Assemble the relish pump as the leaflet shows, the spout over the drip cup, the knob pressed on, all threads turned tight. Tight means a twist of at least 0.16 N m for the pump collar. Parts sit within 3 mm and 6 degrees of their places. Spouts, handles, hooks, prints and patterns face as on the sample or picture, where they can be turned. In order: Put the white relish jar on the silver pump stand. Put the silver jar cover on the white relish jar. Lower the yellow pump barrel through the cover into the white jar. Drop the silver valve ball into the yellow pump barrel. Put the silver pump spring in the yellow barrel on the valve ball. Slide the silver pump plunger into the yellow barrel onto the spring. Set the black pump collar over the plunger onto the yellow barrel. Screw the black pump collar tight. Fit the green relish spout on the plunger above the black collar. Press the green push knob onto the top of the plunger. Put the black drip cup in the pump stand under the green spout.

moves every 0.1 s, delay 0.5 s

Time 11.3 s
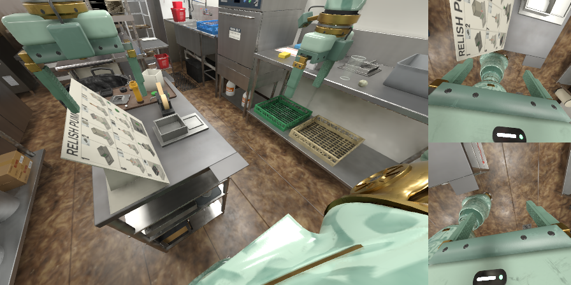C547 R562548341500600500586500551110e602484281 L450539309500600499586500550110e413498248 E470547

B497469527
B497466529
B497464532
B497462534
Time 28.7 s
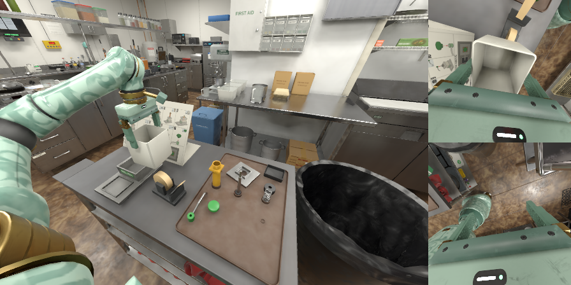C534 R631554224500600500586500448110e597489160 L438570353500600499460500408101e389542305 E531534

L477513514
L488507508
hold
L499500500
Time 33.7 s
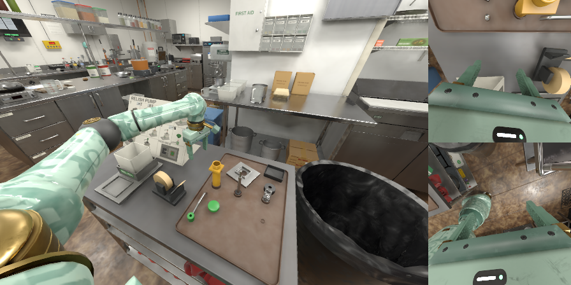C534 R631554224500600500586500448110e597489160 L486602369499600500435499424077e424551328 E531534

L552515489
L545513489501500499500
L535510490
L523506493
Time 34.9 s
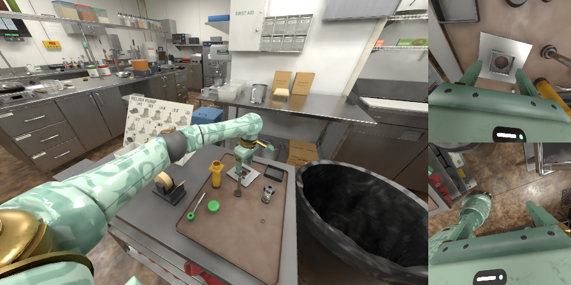C534 R631554224500600500586500448110e597489160 L533616362500600500428500431073e470559327 E531534

L499512499
hold
L500502500
hold
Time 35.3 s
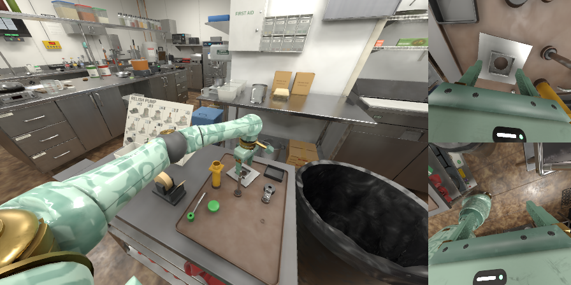C534 R631554224500600500586500448110e597489160 L534618362500600500428500431073e470560327 E531534

L500500499500501500476
hold
L499499500500500500500
hold
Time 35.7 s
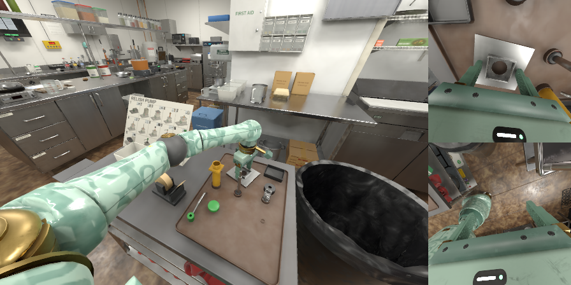C534 R631554224500600500586500448110e597489160 L533622361500600500428500431073e470562327 E531534

hold
L500499500500500500494
hold
L500499499
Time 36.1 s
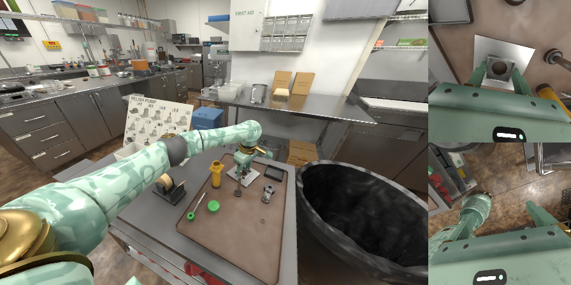C534 R631554224500600500586500448110e597489160 L533622361500600500427500431054e470563327 E531534

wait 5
L499498499
hold
hold
L500499500
L500496500
L499484500
L496469501
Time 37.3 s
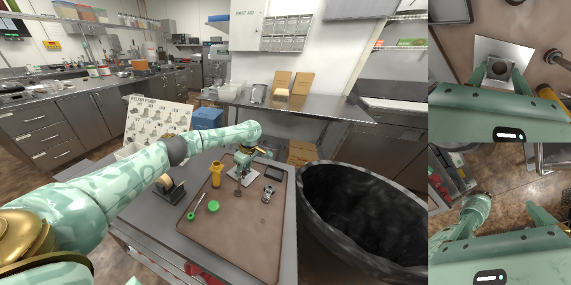C534 R631554224500600500586500448110e597489160 L533622361500600500427500431054e470563327 E531534

L489456504500499500500
L481450508500497500500
L472452510500495500500e475472508
L465457510500493500500e469474507
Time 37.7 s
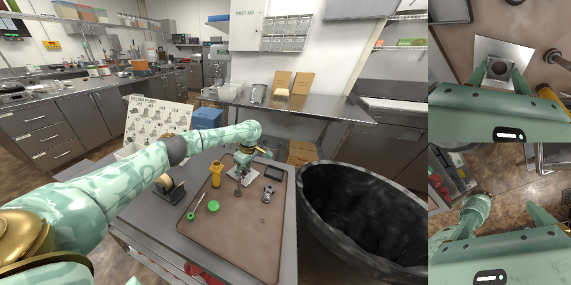C534 R631554224500600500586500448110e597489160 L533621361500600500427500431054e469562327 E531534

L458462510499492500500e463479505
L453467509499492500500e460482503
L449473508500492500500
L446477506500491501500
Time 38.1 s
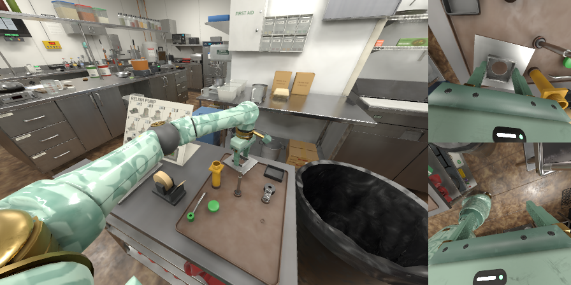C534 R631554224500600500586500448110e597489160 L526602364500600501430500428054e462552330 E531534

L445483504499491501500
L445487503499492500500
L443490502500492500500
L442493500500492500500
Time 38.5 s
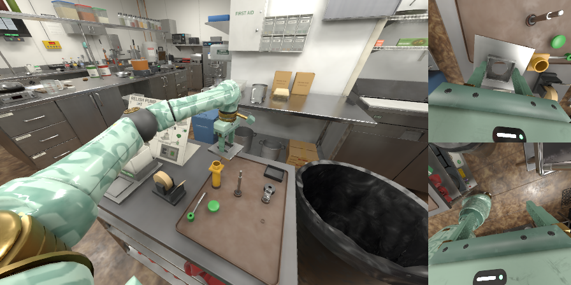C534 R631554224500600500586500448110e597489160 L508588368501600501439501421054e445544331 E531534

L442496499500492500500
L442498498500493500500
L442500498499495501500
L442502497
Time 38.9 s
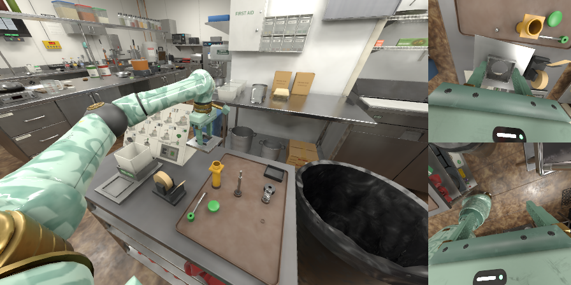C534 R631554224500600500586500448110e597489160 L488583369500600500448500415054e431542330 E531534

L443504497500499500500
L442506496
L443507496
L444507497
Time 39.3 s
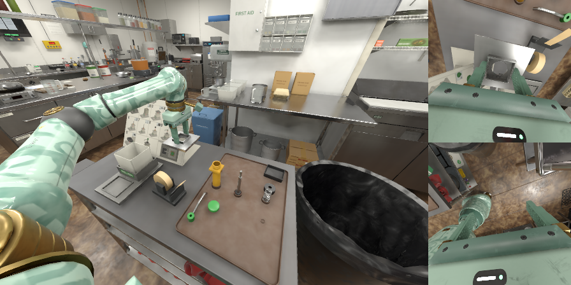C534 R631554224500600500586500448110e597489160 L464582369501600501457501410054e413542323 E531534

L446508498
L449508498
L459507499
L471504500500500501500
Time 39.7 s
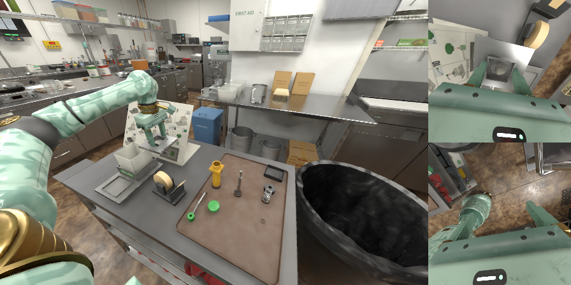C534 R631554224500600500586500448110e597489160 L440584368501600500458501409054e398544313 E531534

L485501501
hold
hold
hold
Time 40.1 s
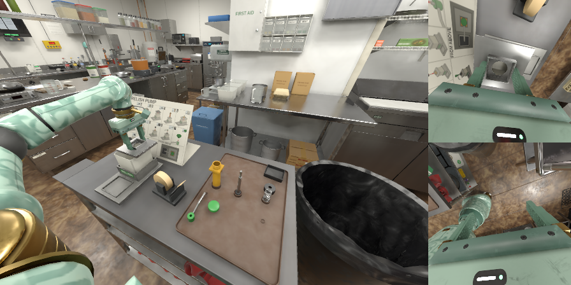C534 R631554224500600500586500448110e597489160 L418588367501600500458500409054e388544303 E531534

hold
L500501499
L501503500
L500504500
L500504500
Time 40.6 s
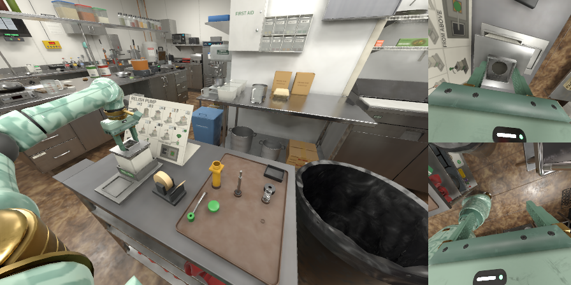C534 R631554224500600500586500448110e597489160 L413589367500600500458500409054e386544300 E531534

L500504499
L500504499
L500505499
L500505500
L500503500
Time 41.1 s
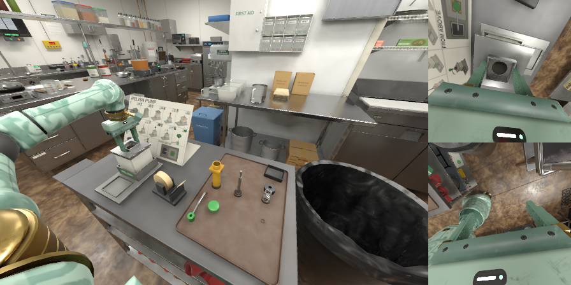C534 R631554224500600500586500448110e597489160 L413590367500600500458500409054e386544300 E531534

hold
L500499499
L500499499
hold
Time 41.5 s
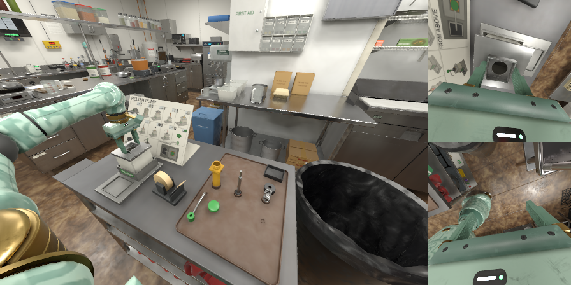C534 R631554224500600500586500448110e597489160 L413593367500600500458500409054e386545300 E531534

L500500499500500500518
hold
hold
hold
L500496500
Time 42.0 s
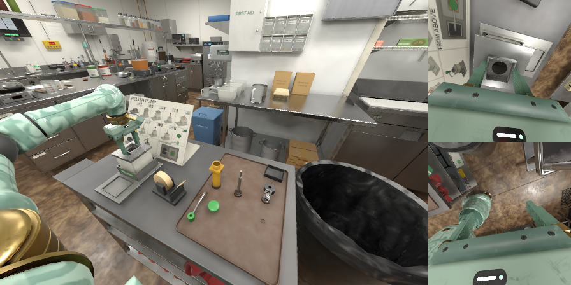C534 R631554224500600500586500448110e597489160 L413594367500600500458500409054e386545300 E531534

L501489500
L508486497
L519487493
L531490490500500500496
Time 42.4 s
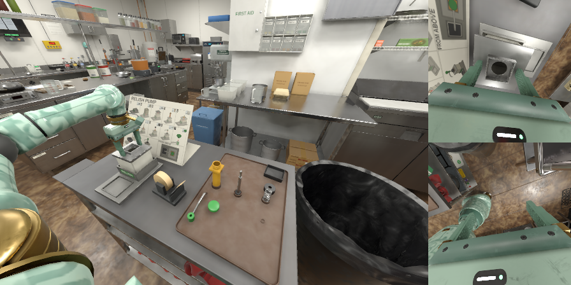C534 R631554224500600500586500448110e597489160 L413594367500600500458500409072e385545300 E531534

L543492487
L551495487500501500494
L553499488
L555502489499501499495
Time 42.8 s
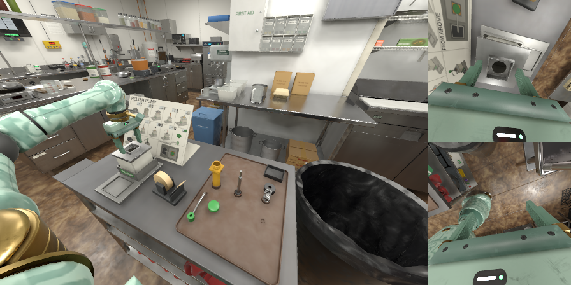C534 R631554224500600500586500448110e597489160 L417589366500600500458500409072e386544301 E531534

L554504490500501499500e522500522
L554505490500502499495e523498521
L555505490
L555504489500501500496
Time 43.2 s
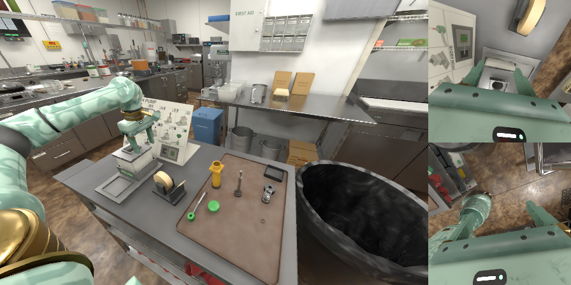C534 R631554224500600500586500448110e597489160 L434587361499600501457500410064e389544304 E531534

L554503488500501500500
L554502487
L554501487
L553500487
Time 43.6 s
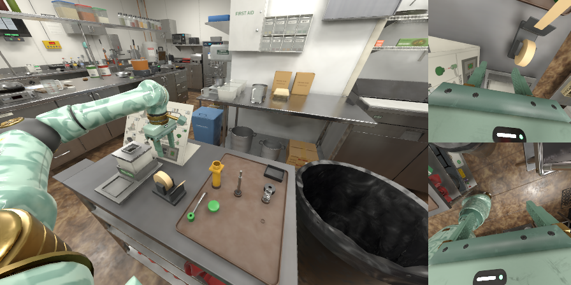C534 R631554224500600500586500448110e597489160 L457589357500600500456500410054e397545313 E531534

L552499486
L544499487
L533499490
L520499494
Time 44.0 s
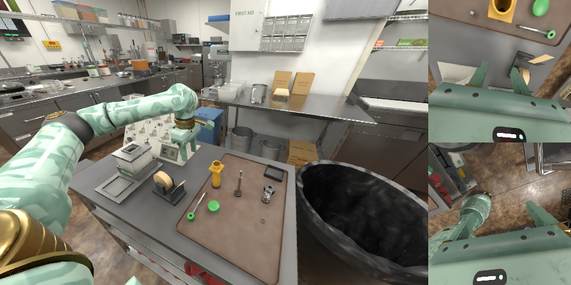C534 R631554224500600500586500448110e597489160 L482590352499600500455500411050e416544325 E531534

L508499497
hold
hold
hold
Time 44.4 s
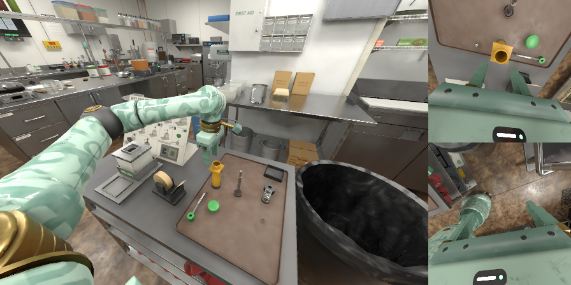C534 R631554224500600500586500448110e597489160 L501590347499600500455500411050e431543330 E531534

L500499500
hold
hold
hold
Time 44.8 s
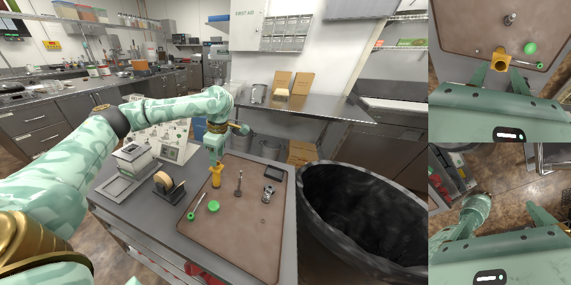C534 R631554224500600500586500448110e597489160 L503590346500600500455500411050e433543330 E531534

L499507499
L499514498
L499516498
L500513499
L500507499
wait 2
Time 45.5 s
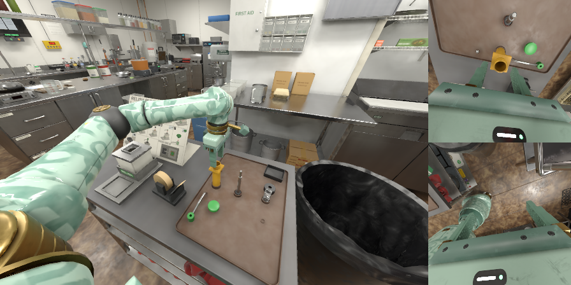C534 R631554224500600500586500448110e597489160 L503593346500600500455500411050e432545330 E531534

L500499500500500500475
L500500500
hold
hold
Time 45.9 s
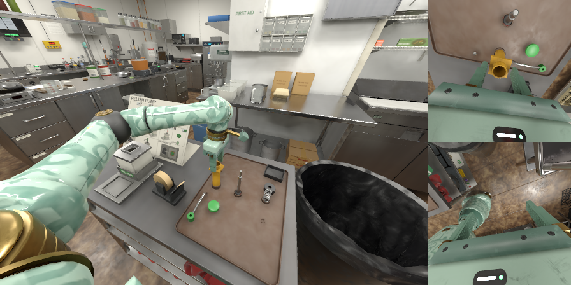C534 R631554224500600500586500448110e597489160 L503597345500600500455500411050e432547330 E531534

hold
L499500500500500500493
L499500500500500500504
hold
L500500500
hold
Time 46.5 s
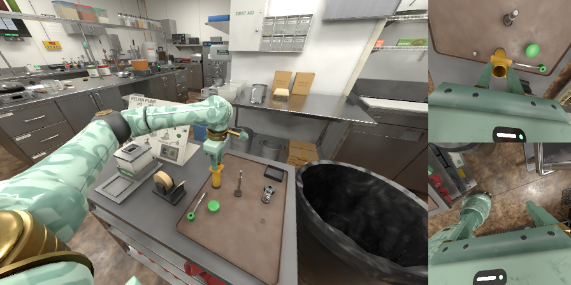C534 R631554224500600500586500448110e597489160 L503597346500600500455500411031e432547330 E531534

hold
L500492500
L498484500
L491481501
L482483503
L470482507499499500500
L460479510
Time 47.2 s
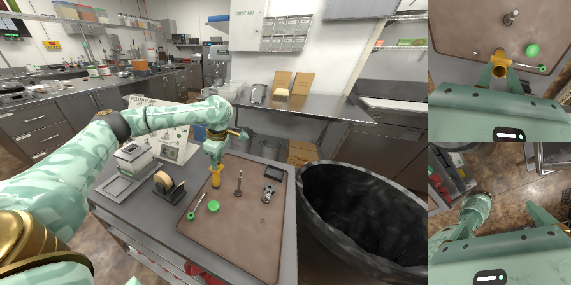C534 R631554224500600500586500448110e597489160 L503596346500600500455500411031e432546330 E531534

L454476511500499500500
L453475511
L452475511
L452476511500499501500
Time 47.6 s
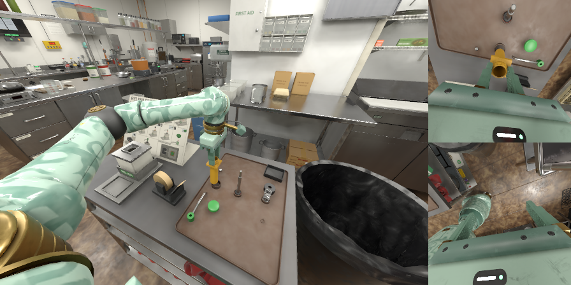C534 R631554224500600500586500448110e597489160 L499590346500600501455500411031e429543329 E531534

L452476511
L452476511500499500500
L452477512
L451478512
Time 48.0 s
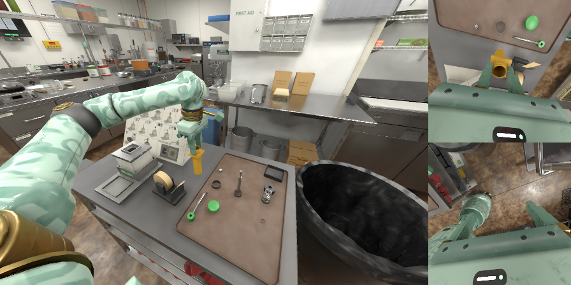C534 R631554224500600500586500448110e597489160 L482581351501600500456500410031e415540324 E531534

L450480512500499501500
L449482512
Re500500501 L449485512e486494487
L448488513e488494487
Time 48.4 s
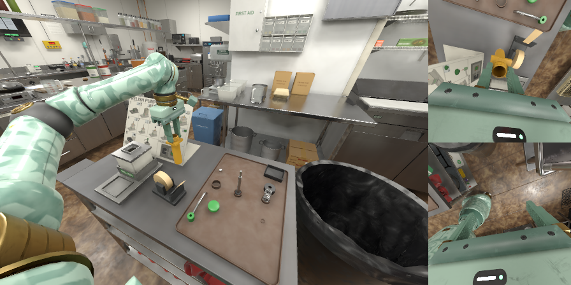C534 R631554224500600500586500448110e597489160 L462571355501600500457500410031e404537317 E531534

L449493512e490496488
L452498510e491498490
L461502508
L473503506
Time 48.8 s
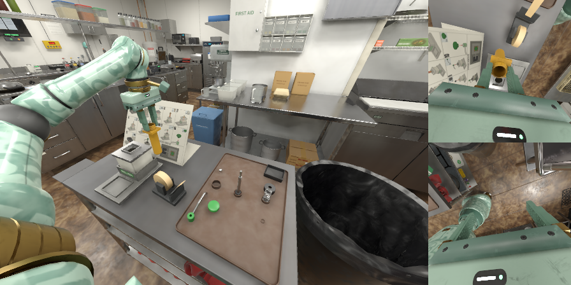C534 R631554224500600500586500448110e597489160 L438561361501600500458500409031e395536310 E531534

L486503503
hold
hold
L500499500
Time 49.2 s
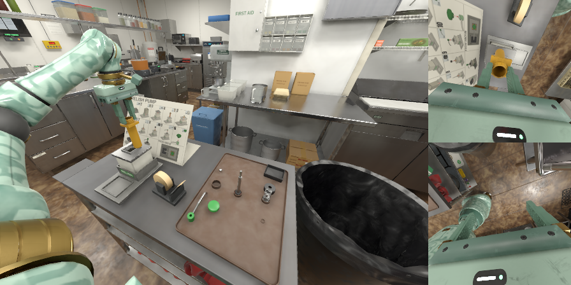C534 R631554224500600500586500448110e597489160 L418559366501600500458500409031e391535306 E531534

hold
hold
hold
L500500499
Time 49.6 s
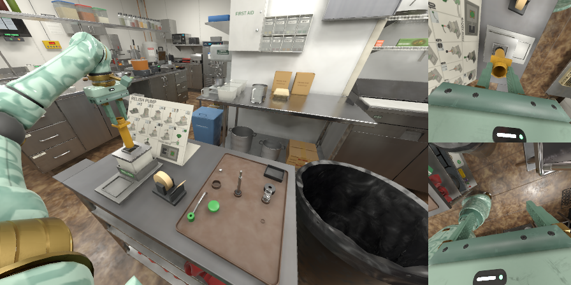C534 R631554224500600500586500448110e597489160 L413560367500600500458500409031e390536305 E531534

L500503499
L500505500
L500505500
L500504500
L500504499
L499505499
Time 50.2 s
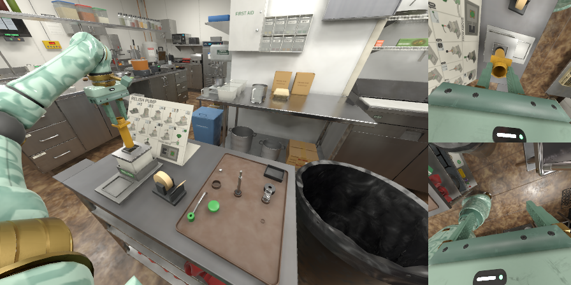C534 R631554224500600500586500448110e597489160 L413560367500600500458500409031e390536305 E531534

L499505500
L500505500
L500505500
L500505499
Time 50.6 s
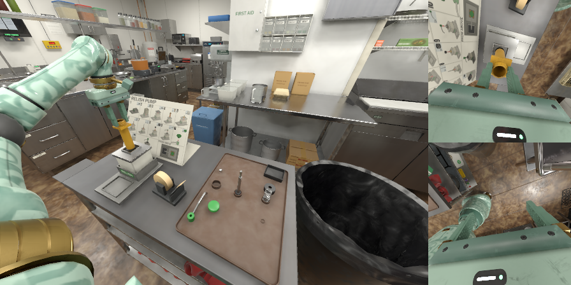C534 R631554224500600500586500448110e597489160 L413563367500600500458500409031e390537305 E531534

L500505499
L500503500
L500501500
hold
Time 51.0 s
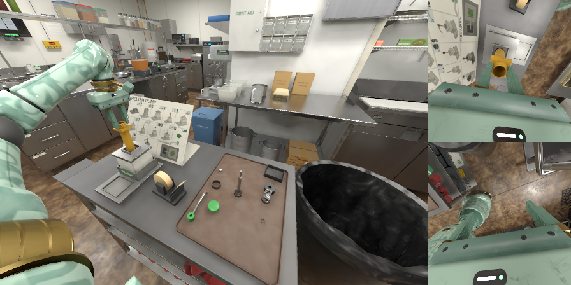C534 R631554224500600500586500448110e597489160 L413565367500600500458500409031e389538304 E531534

hold
L500510499
L500522499
L499530500
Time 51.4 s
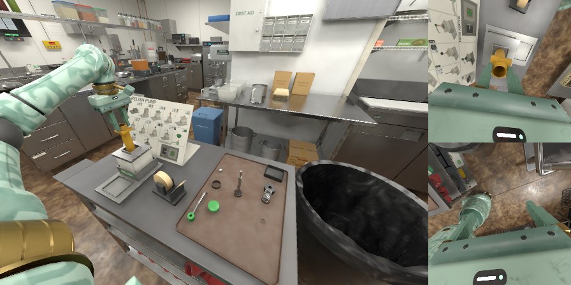C534 R631554224500600500586500448110e597489160 L413567367500600500458500409031e389539304 E531534

L500531500
L500531500
L500530499
L500526499
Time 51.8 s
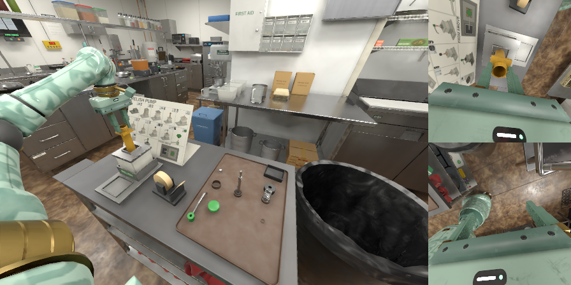C534 R631554224500600500586500448110e597489160 L413570367500600500458500409031e388539304 E531534

L500520500
L499510500
hold
hold
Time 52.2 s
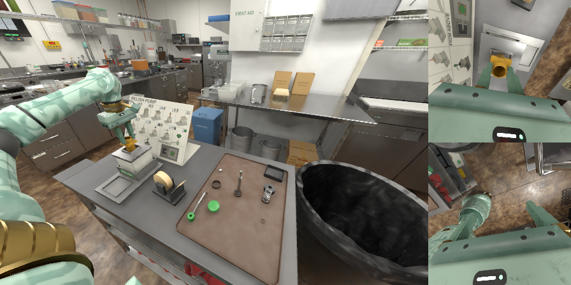C534 R631554224500600500586500448110e597489160 L413585367500600500458500409031e386543301 E531534

hold
L500500500500500500518
hold
hold
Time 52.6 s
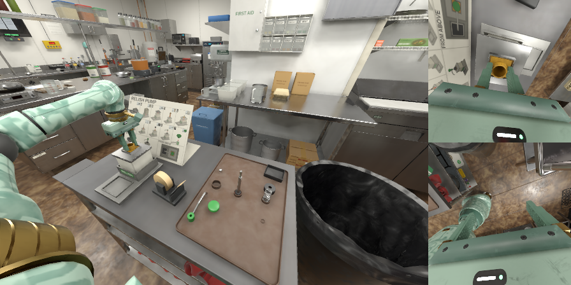C534 R631554224500600500586500448110e597489160 L413591367500600500458500409031e385544300 E531534

hold
L500498499
L501492499
L503487499
L512488496
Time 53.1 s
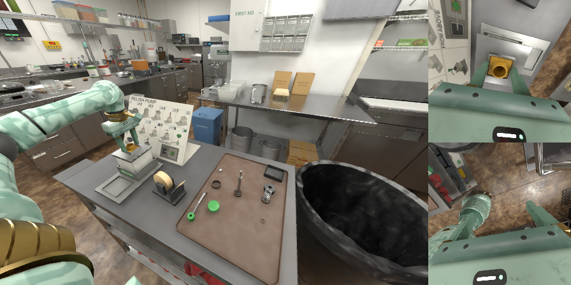C534 R631554224500600500586500448110e597489160 L413591367500600500458500409049e386544300 E531534

L523493492
L536497489
L546501488500500500497
L551506490
Re499500500 L553510493e517490519
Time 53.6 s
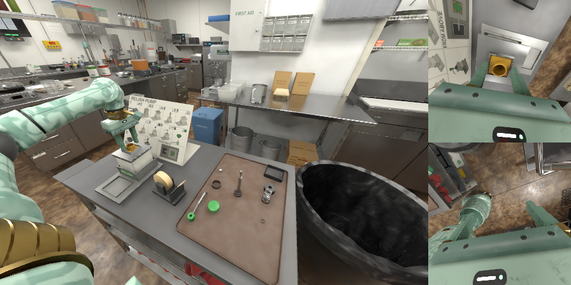C534 R631554224500600500586500448110e597489160 L413588367500600500458500409049e386544301 E531534

L553513496499500499496
L553515499500500499492
L553519501
L552521503500500500496
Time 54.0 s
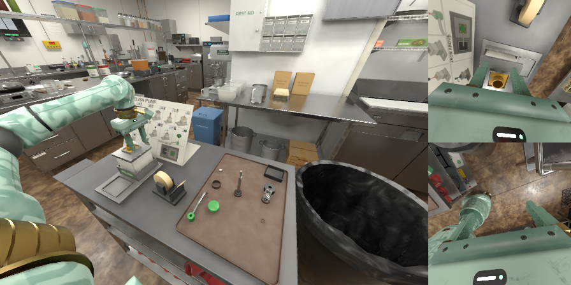C534 R631554224500600500586500448110e597489161 L430587362500600501458500409046e389542305 E531534

L550522504
L550522505500500499497
L549523506
L549523506e543502519
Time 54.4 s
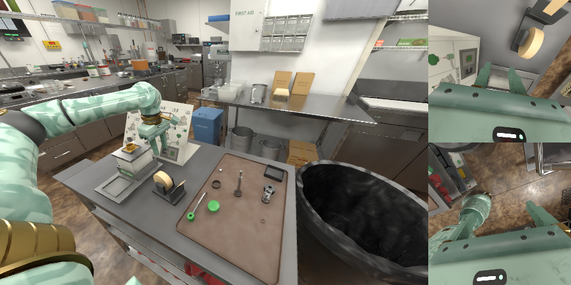C534 R631554224500600500586500448110e597489161 L452593361500600500458500409038e400538314 E531534

L550523506
L550523506
L549523504
L546520503
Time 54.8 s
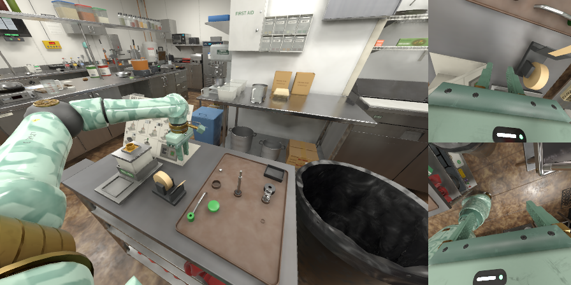C534 R631554224500600500586500448110e597489160 L473602363499600499458499409031e416538324 E531534

L537515502
L527510501
L514505501
L505501501
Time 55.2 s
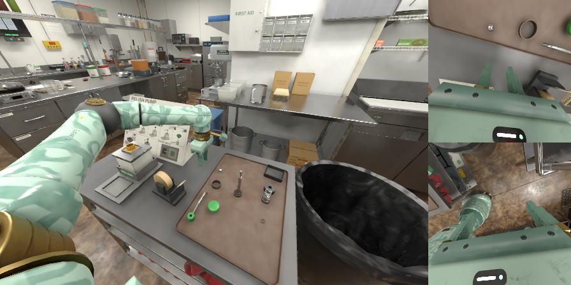C534 R631554224500600500586500448110e597489161 L491611365499600499458499409031e430540329 E531534

hold
hold
hold
L500507500
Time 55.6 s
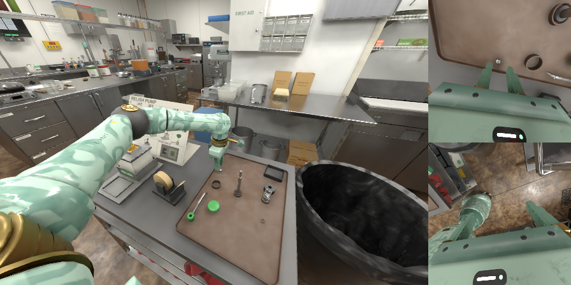C534 R631554224500600500586500448110e597489161 L507618366500600499458499409031e446544332 E531534

L501514500
L501516500
L500512500
hold
L500502499
